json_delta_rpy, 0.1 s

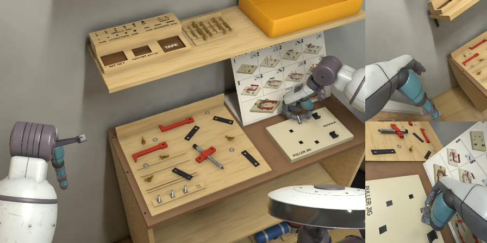R 724 -397 35, -18 -19 -96, 73 64 -26, 0, tips 24 44 133, 27 68 135, 8 55 81. L 643 495 317, 0 0 -100, -100 0 0, 119, tips 22 14 152, 30 -130 154, 6 -130 154. Base. Camera -136 444 1195, 64 -26 -72, -40 -92 -2

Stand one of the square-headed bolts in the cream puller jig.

{"right": {"position": {"x": 0.2, "y": 0.3, "z": -0.3}, "rotation": {"roll": 1.3, "pitch": -1.2, "yaw": 0.0}}}
